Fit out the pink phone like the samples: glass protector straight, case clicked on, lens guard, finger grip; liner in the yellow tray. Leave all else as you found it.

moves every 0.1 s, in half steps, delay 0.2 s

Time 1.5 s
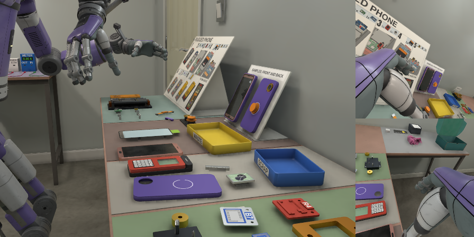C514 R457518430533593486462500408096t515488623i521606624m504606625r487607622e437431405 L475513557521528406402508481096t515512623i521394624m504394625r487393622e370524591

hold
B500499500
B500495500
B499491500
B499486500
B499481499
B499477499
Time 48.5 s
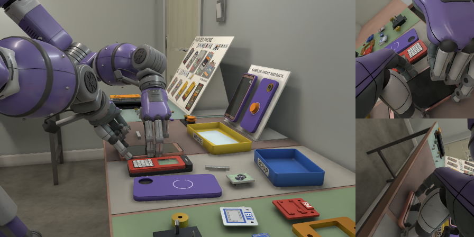C514 R468562429555582513477499597046t514505624i515588626m507543572r490541564e427499333 L483562433500600499478501598070t515497624i524412626m506413625r490459557e422518501

Rt502518499i501485499m500500497r500500497
Rm500500497
Rm500500497r500500497
hold
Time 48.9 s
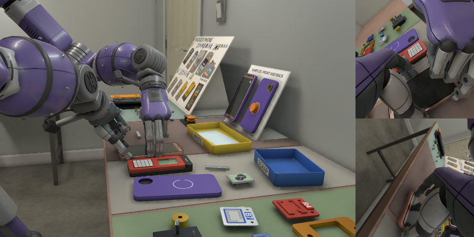C514 R469562429555582513477500597045t514505624i515588625m507543568r490541560e427499333 L483562433500600499478501598070t515497624i524412626m506413625r490458556e422518501

Ri501485500m500500497r500501497
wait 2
Rm500501498r500501498 L498504501t500491500i500504500m500504500
L498498501t500499500i500499500m500500501
Lt500501500m500499500
L501498502t500502500i500498500m500498500
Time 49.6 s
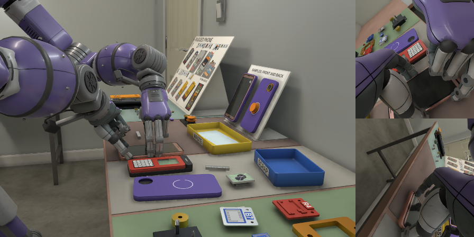C514 R469562430555582513477499597046t514506624i515588626m507544563r490542556e427499333 L483562433500600499478501598071t515497624i524411626m506412625r490458556e422518501

L514498504t500503500i500498500m500498499
L532498507t500503500i500497500m500497500
L554500512t500503500i500496500m500494500r500501504
L569502518i500496500r500501505
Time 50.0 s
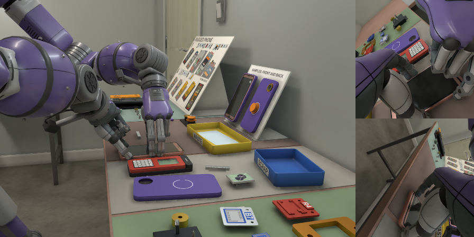C514 R469562430555582513477499597045t514506624i515588626m507544563r490542556e427499333 L486561434500600499478501598076t515500624i524409626m506410625r490458556e424516501

L579500520r500500506
L575500521502498499500r500501506e550448476
L551498530506488501500r500501505e535460502
L522496542513478503500e512482527
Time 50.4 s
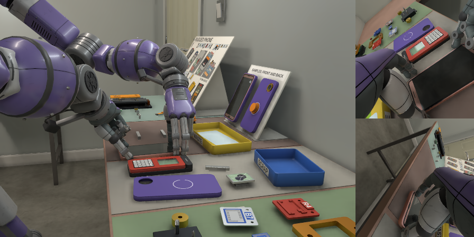C514 R469562430555582513477499597045t514506624i515589626m507544563r490542556e427499333 L503561439500600500477500597082t514502624i524405626m506405625r490459564e434508495

L496496539514476504500
L487494534514478504500r500500501
L483498527511482504500
L484498521508484504500
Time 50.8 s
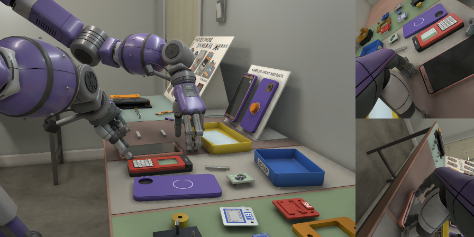C514 R469562430555582513477499597045t514506624i515589626m507544563r490542556e427499333 L502560447496600509461490592082t515502624i524405626m506405625r490460566e434506501

L486498514505490503500
L486500509504494502500
L488500502
L492502499
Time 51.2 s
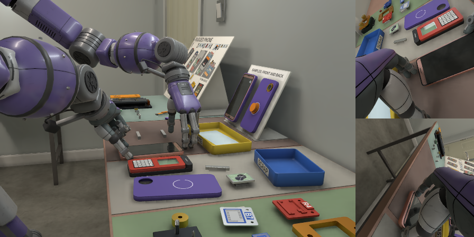C514 R469562430555582513477499597045t514506624i515589626m507544563r490542556e427499333 L499560449494599512456486589082t515502624i524405626m506405625r490460566e432507505

L493500498
L493500498
L493500498i501500499
L492502496
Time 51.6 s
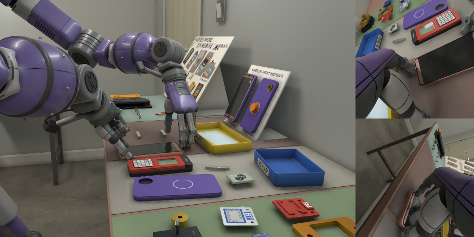C514 R469562430555582514477499597045t514506624i515589626m507544563r490542556e427499333 L498560449494599512455486588083t515502624i523404626m506405625r490460566e431508506

hold
hold
hold
L500500497i503501501
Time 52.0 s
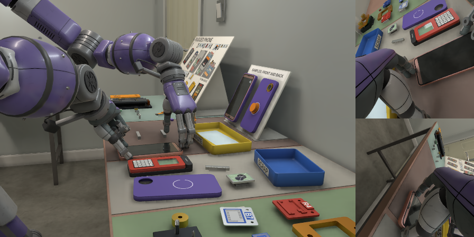C514 R468562430555582513477499597045t514506624i515589626m507544563r490542556e427499333 L497560449494599513455486588083t515502624i522404625m506405625r490460566e430509506

L504500499
L506500498i503501501
L506498498i503501500
L502488496499504498500
L493480495497508500500
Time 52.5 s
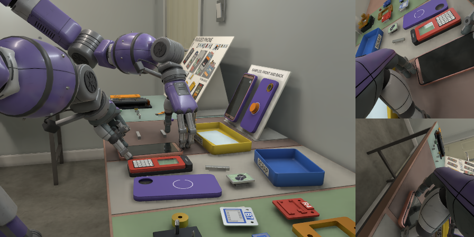C514 R468562430555582513477500597045t515506624i515589626m507544563r490542556e427499333 L498560449494599512455486588083t515502624i524405626m506405625r490460566e431508505

L477484488493516498500
L461494481490522498500
L458502481489522496500i499499500
L466506484490520498500i498499500
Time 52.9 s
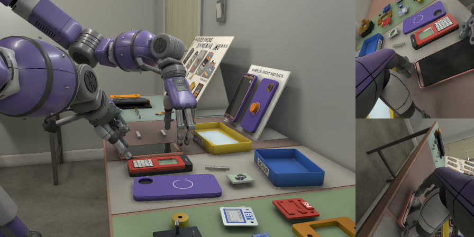C514 R469562430555582513477500597045t515506624i515589626m507544563r490542556e427499333 L496557447496599510462490592082t515502624i526405625m506405625r490460566e429509507

L477508488493516498500
L486510493496510498500
L493506495497504500500
hold
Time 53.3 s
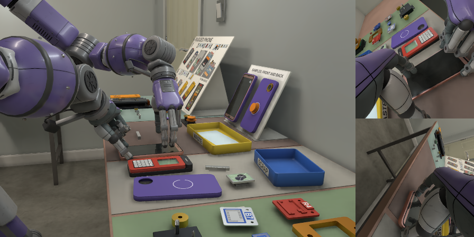C514 R469562430555582513477500597045t515506624i515589626m507544563r490542556e427499333 L489558444499600504474496596083t515502624i524404625m506405625r490460566e426512508

L500502500
Rt501516500m500501499r500501500
hold
hold
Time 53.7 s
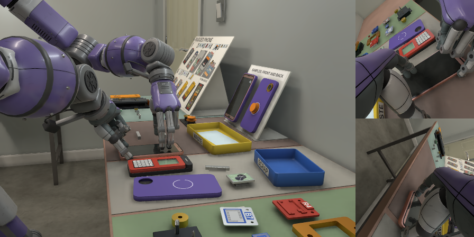C514 R469562430555582513477500597045t515506624i515589626m507544563r490542556e427499333 L489559443499600503475497597083t515502624i524404625m506405625r490460566e426512508

L500502500
L500506500
hold
L498506501
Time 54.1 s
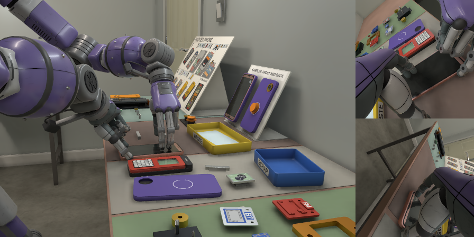C514 R469562430555582513477500597046t514506624i515589626m507545562r490543556e427499333 L489559443499600503475497597083t515502624i524404625m506405625r490460566e426512508

L498508501m500499501
L498510501
L498512501
L498514501m500498501
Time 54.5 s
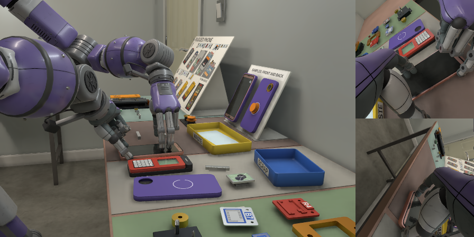C514 R469562430555582513477500597046t514506624i515589626m507545562r490543556e427499333 L489560443500600502475498597083t515502624i524404625m506405625r490460566e426512508

hold
L498514504
Lm500497501
Lm499496501
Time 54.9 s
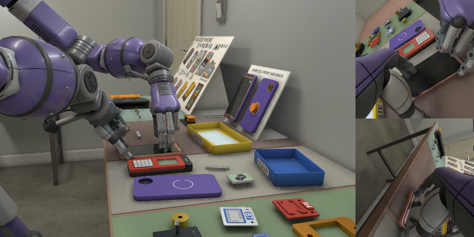C514 R468562430555582513477500597046t514506624i515589626m507545562r490543556e427499333 L489560443500600501475499597083t515502624i524404625m507405624r490460566e425513509

Rt501512500i501488500 Lm499497502
Rt500504500i500496500
Rt500499500i500501500 Lm499496502
Rt500499500i500501500 L498514501
Rt500498500i500502500
Rt500498500i500502500
Rt501495500i500504500m500499502r500499502
Rm500498506r500499505 Lm499495502
Rm500498507r500497506
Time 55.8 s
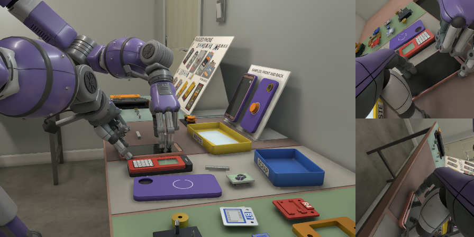C514 R468562430555582514477499597051t513502624i515592625m507545562r490543556e427499333 L489560443501600501475499597083t515502624i524404625m506405625r490460566e425513509

Rt501499500m500499507r500498507
Rm500500506 Lm499494501
Rr500500504 L498512501
R503498500 L498508501
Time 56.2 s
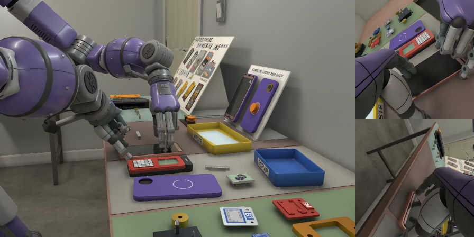C514 R468562430555582514477499597054t514499624i515594625m507543571r490540564e427499333 L489560443501600501475499597083t515502624i524404625m506405626r490460566e425513509

R502486499t501499500m500500501 L498502501m500494501
R502472499t500502500i500498500 L499500498i500501500
R502456493500500503500t500508500i500492500 L495494491
R503450482501498507500t500512500i500489500 L489492481501500502500m500499499
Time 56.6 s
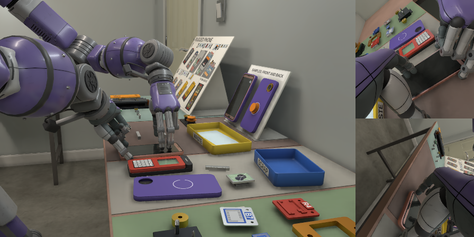C514 R469560430555582514477499597055t515499624i515594625m507543574r490540566e428497332 L488559443500600502475498597084t515502624i524404625m506402626r490460566e426512509

R513450466501496517500t500511500i500489500 L484492472497500500500m500502499
R524458451501496526500t500511500i500489500 L480498467m500504499
R530464449502494527500t500510500i500488500 L482502469497500500500m500504499
R528472453509492524500t500509500i500488500 L484506474497500500500m500503500
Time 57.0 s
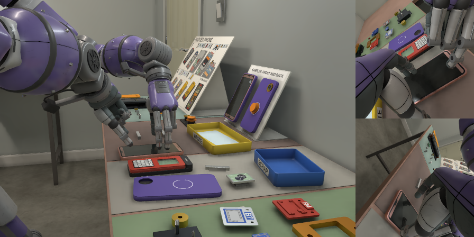C514 R471550423546588515475497597035t515512625i515580626m507543574r490540566e432484328 L486558438500600501475499597084t515502624i524405625m506402626r490460566e425513507

R525480461514490520500t500509500i500494500 L485510479497500500500
R525482464520488517500t500499500i501497500 L489514483
R526484465526482515500t500505499i501491498m500500499r500500499e489504496 L496516493
R529484466532480513500t500503500i500498500m500500501r500499500 L500516500t501497500i500502500m500501500
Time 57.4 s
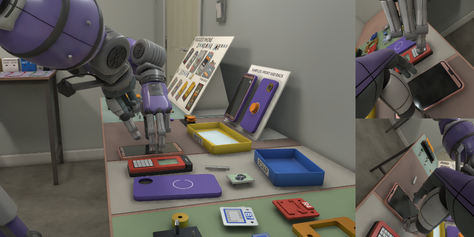C514 R475545416533592523471487595020t515522625i515570626m507543574r490540566e433475325 L483559434500600500475500597083t515502624i524405625m506405625r490460566e424515505

R527486470534480513500t500505499i500496499m499500500r500500499 Lt501492501i500504501m500503500r500500499
R527488473533482511500t500501500i499504501m499500501r500500501 L500508500t500498500i500502500m500501500r500501500
R525490474530482511500 L500510500m500501500r500501500
R524490475529482510500 L500512500i500499500r500500501
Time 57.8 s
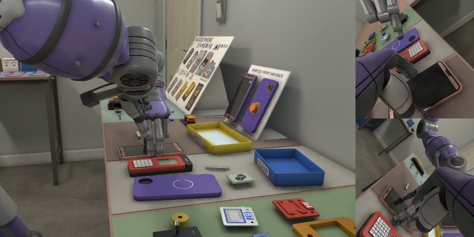C514 R481542409519587546461464585014t515525624i515566625m506543574r490540565e432480326 L483562433500600500475500597076t515498625i524407626m506406625r490460566e423516505

R522492476525484508500i500501500 Lt500495500i500501500m500502500r500499499
R517496480522488508500 Lt500488500i499505500m500505500r500500498
R516496484516490507500 Lt501482500i499508500m500508500r500500497
R513496487512492505500 Lt501481500i499507500m500509500r500500497
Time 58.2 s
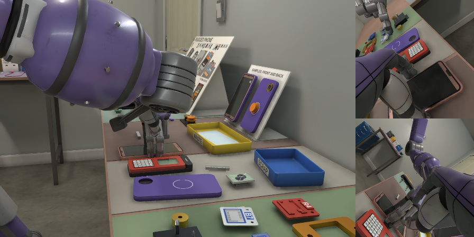C514 R485539405507576564455445570016t515524624i515569626m506543574r490540566e436488331 L483562433500600499475501597076t515499624i524408626m506408625r490460566e423516505

R509496489508494504500 Lt501481500i500507501m500510500r500500497
R506500495507496502500 L498512501i500508500r500500497
Lr500500497
Lt500482499r500499497
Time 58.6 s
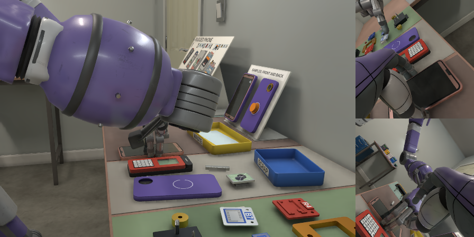C514 R487538402501570571453438563016t515524624i515569626m506543574r490540566e438491334 L483562433500600500475500597069t515495625i523411626m506411625r490460562e423516505

hold
Lr500499497
hold
hold
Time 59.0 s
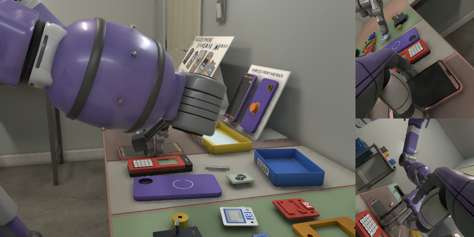C514 R487538403501570572453437562016t515524624i515569626m506543574r490540566e438492335 L483562433500600499475501597069t515495624i524412625m506411625r490459558e423516505

R502500499 Li499508500r500499499
R501502502 L498510501
R502514509 L500498503497500500500
R501528517 L501484502493498498500
R501534523 L506476498484492493500
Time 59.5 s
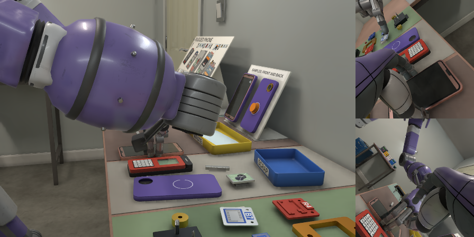C514 R487539403501570572453437562016t515524624i515569626m506543574r490540566e438492335 L483562433500600499475501597068t515495624i523412625m506411625r490458556e423516505

R499534524 L510474494477486488500
R500522516 L512482493474482488500
L513486494471482487500
L513488494470484486500
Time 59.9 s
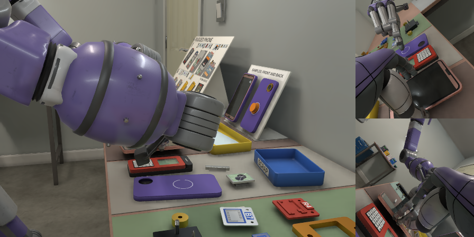C514 R487545408501570572453437562016t515524624i515569626m506543574r490540566e439497339 L485557432508599485467517593068t515495624i523412625m506411625r490458556e418519507

L512490493470484486500
L512490493471482487500
L512492493473482486500
L512492493472482485500
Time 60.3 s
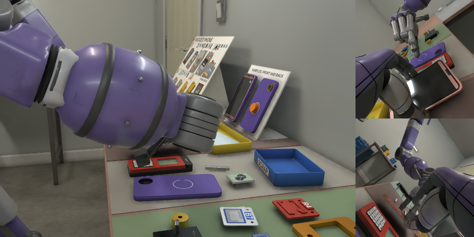C514 R487545408501570572453437562016t515524624i515569626m506543574r490540566e439497339 L488555430520592467459539582068t515495624i523412625m506411625r490458556e410524508

L512494493473484486500
L509496492475486489500
R500504503t500502500i500498500 L509498492480488491500
R500514513t500503500i500496499r500500499 L506508495485492492500
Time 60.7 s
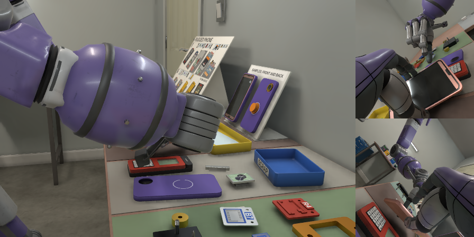C514 R487545407501570572453437562016t515524624i515569626m506543574r490540566e439497339 L491553428534582453454558568068t515495624i523412625m506411625r490458556e403527506

R499524524t501508499i501491498m500500498r500500498 L504516499491494495500
R500528528t500501500i500499500m500501500r500500499 L503512500496496498500e497504500
R499526527t500504499i500495499m500500499r500500499
R501522520t499497501i499504501m500500501r500500501
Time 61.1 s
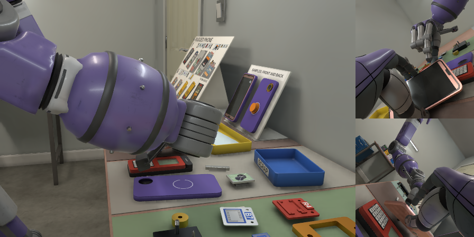C514 R487550412501570572453437562008t516530624i516563624m506543573r490540565e440500342 L493555427539576449454565561068t515495624i523412625m506411625r490458556e401529504

R500516516
Lt502482499m500508499r500499500
R500502503t500499500
hold
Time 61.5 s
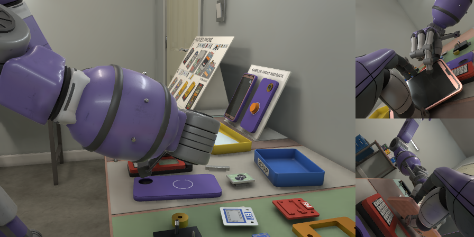C514 R487553415501570572453437562012t515527625i515566625m506543574r490540566e441502344 L493555427539576449454565561068t515495624i523412625m506411625r490457556e401529504

Rt500506500i500495500
hold
Ri500495500
Rt500503499i500497499
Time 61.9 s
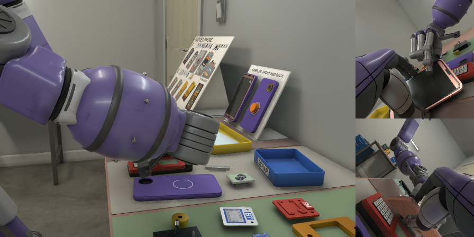C514 R487553415501570572453437562007t515531625i515563625m506543574r490540566e441502344 L493555427539576449454564561068t516495624i523412625m506412625r490457556e401529504

Rt501508498i501492498m500500499r500500499
Rt500502500i500498500m500501500r500500501
Rt501506499i501494499m500500499r500500499
Rt501510496i502490496m500500497r500500497
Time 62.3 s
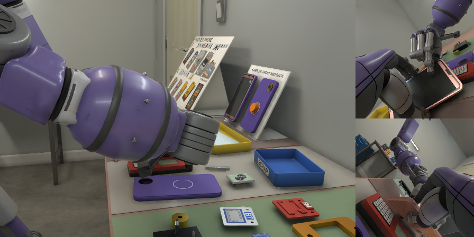C514 R487553415501570572453437562000t515536624i516558625m506543573r490540566e441502344 L493555427539576449454564561068t516495624i523412625m506412625r490457556e401529504

Rt501512495i502488495
Rt501513495i502487495m500500497r500500497
Ri502488496m500500497r500500497 Lt499482499i500509500
Rm500500497
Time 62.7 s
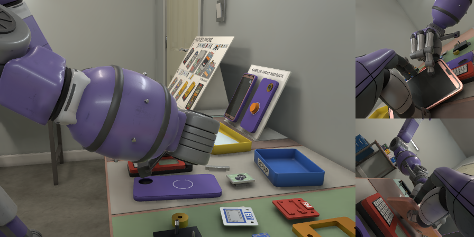C514 R487553415501570572453437562000t516537623i516556624m506544570r490540562e441503344 L493555427539576449454565561068t516495624i523412625m506412625r490457556e401529504

Rm500500497r500500497
hold
Rm500500497r500501497
hold
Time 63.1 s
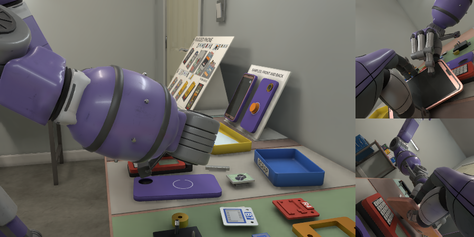C514 R487553415501570572453437562000t516537623i516556624m506544567r490540559e441503344 L493555427539576449454565561068t515495624i524412625m506412625r490457556e401529504

hold
Rm500501497r500501499 Lt500491500i500504500m500504500
Lt501500500i500501500m500501500
Lt500501500i500499500m500499500
Rr500501499 Lt500501500i500498500m500498500
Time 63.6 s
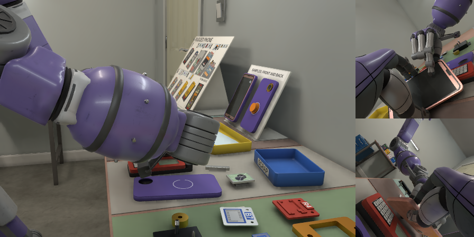C514 R487553415501570572453437562000t516537623i516556624m506545564r490542557e441503344 L493555427539576449454565561069t515495624i524411625m506411625r490457556e401529504

Lt499502500i500497500m500497500
Lt499504500i500496500m500496500r500501501
L500502500t499506500i500495500m500495500r500501505
Lr500503507
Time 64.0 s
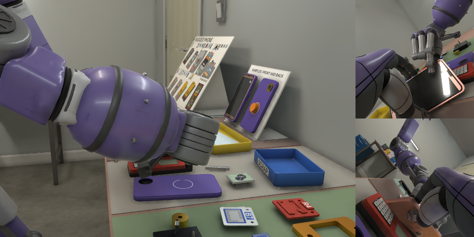C514 R487553415501570572453437562000t515538623i517556625m506545563r490543556e441503344 L493555427539576449454565561073t516497624i524409625m506409625r490457556e401529504

Lt499507500r500502507
Lt499507499r500501505
Lt499508499
Lt499509498
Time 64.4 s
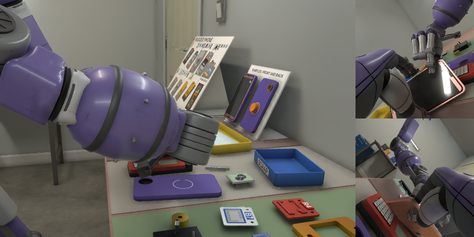C514 R487553415501570572453437562000t515538623i517556625m506545563r490543556e441502344 L493554427539576449454565561078t516498625i524405625m506405625r490460564e401529504

L495498507t499510498r500500501
L489484515
L479468531t499509498
L470454548502500499500t500501500
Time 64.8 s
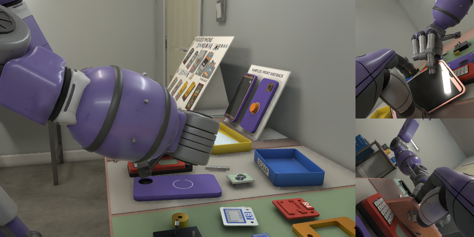C514 R487553415501570572453437562000t515538623i517556625m506545563r490543556e441503344 L492554427539576449454564561083t515502624i524405625m506405625r490460566e400529506

R498498504496500498500 L464456566506502498500t500496501
R494494508489500493500 L461460585507502496500t500494501
R490492513481498487500 L460468593510504497500
R486490517475498482500t502512496 L459472594510504497500t500498500
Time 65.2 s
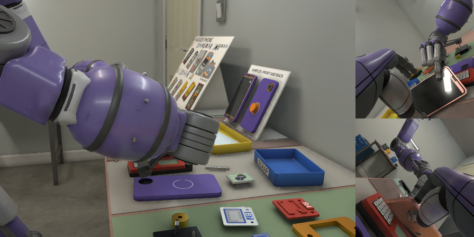C514 R487553415501571570452439563000t515538623i517556625m506545563r490543556e440501343 L486545439540577451455563563086t515505624i524405625m506405625r490460566e393526519

R484488521472500479500 L462472595512504495500
R482488523471500477500 L460474596512504495500
R481490524471500477500 L460474596512502495500
R481492527471500477500 L463476590510502497500
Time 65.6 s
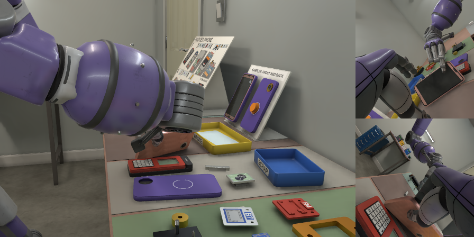C514 R485551419511582556445458572000t516538623i516557625m506545563r490543556e439495337 L477539459541580456458559569083t515502624i524405625m506405625r490460566e383518535

R479494528471500477500e512468490 L467478579509502498500
R479496528471500477500 L472480573509502498500
R478498526471498477500 L476484562507502496500
R478502526469498479500 L480486554506502498500
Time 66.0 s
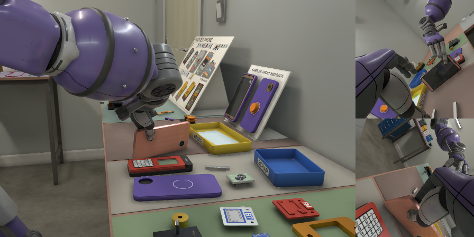C514 R481550423526589538440484579000t516538623i516557625m506545563r490543556e441489335 L469534477543582462460555573083t515502624i524405625m506405625r490460566e374508546

R478506526469500479500 L484490540504502499500
R479510525470500476500 L489492530504502499500
R482514523471500477500t503510497i502487495 L493496519
R484518521469500479500
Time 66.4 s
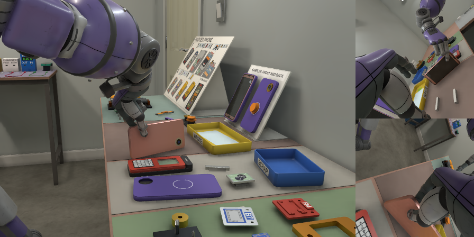C514 R477551428541589518439511579000t515539623i516557625m506545563r490543556e445489338 L465532487544583465462553576083t515502624i524405625m506405625r490460566e369502550

R486520517471500480500
R489522515473502481500
R491522511476502484500
R492520506481500487500t504508498i502485494
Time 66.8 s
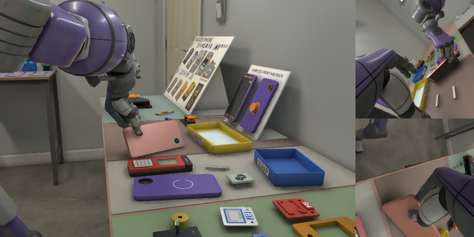C514 R474553433556583499444539573000t514540622i516558625m506545563r490543556e449496346 L465531489544583465463552577083t515502624i524405625m506405625r490460566e368502551

R497522505487500490500t502504499i501492497
R498528501492500496500t501500500i501500500
R499528498t500499500i500501500 L500500500
R498522501t501497501
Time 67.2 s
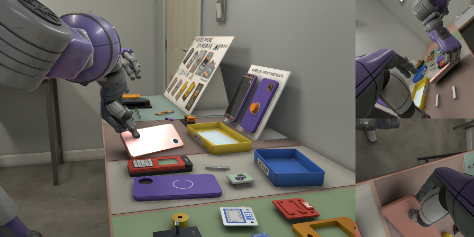C514 R472556435563578492448550569000t513540622i516559625m506545563r490543556e450501352 L465531489544583465463552577083t515502624i524405625m506405625r490460566e368502551

R497512505503500503500t502498500
R495506507504500505500t502498500i500498499
R497502505509500508500t503494501i500502499m500500501r500500501
R497502505512500511500t504486502i499509499m500499505r500498505
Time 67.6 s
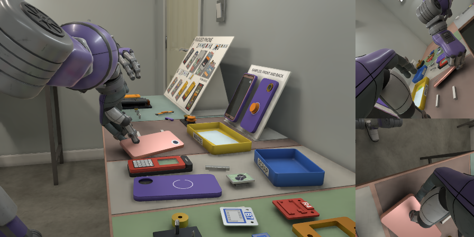C514 R471559436562578492447549569000t512538622i516562626m506545563r490543556e449502353 L465531489544583465463552577083t515502624i524405625m506405625r490460566e368502551

R497500503517500514500t504489502i499505499m500500504r500498506
R495498504523500518500t502486501i499509499m500497505r500498506
R497490503520500515500t500495501m500498505r500499505
R498478501512500508500t499492500i500509500
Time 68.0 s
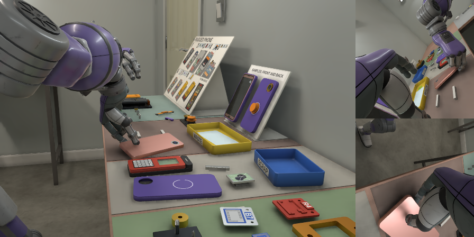C514 R470560437554584501443535574017t516525624i515570625m506544567r490541562e448501349 L465531489544583465463552577083t515502624i524405625m506405625r490460566e368502551

R501468502t499490500i500510501m500501505r500500502
R501468502t499485500i500513501r500500501
R500476500t500483500i500515501r500500501
R500488500t500485500i500513500
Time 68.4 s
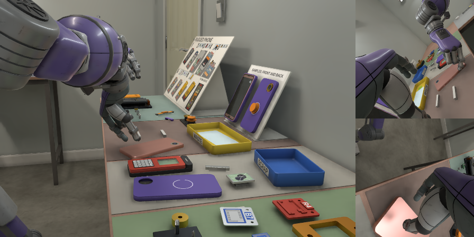C514 R470555438551586506442529576031t515515624i515580625m506543573r490540565e448498347 L465531489544583465463552577083t515502624i524405625m506405625r490460566e368502551

R500496500
hold
hold
R505490493500502503500t500497500i500504500
